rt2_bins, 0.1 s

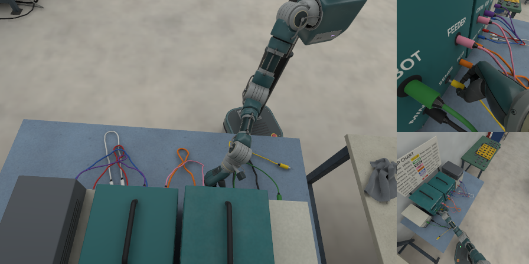R 563 -623 59, 51 -2 -86, -19 -98 -9, 5, tips 17 33 124, 16 61 125, 7 45 63, -10 43 56, -22 42 51. Base. Camera 788 -855 1108, -44 22 -87, 31 95 8

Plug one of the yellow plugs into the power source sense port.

0 128 128 128 128 128 128 255 128 128 128 128 128 128 128 128 128 128 128 128 128 128 128 128 128 128
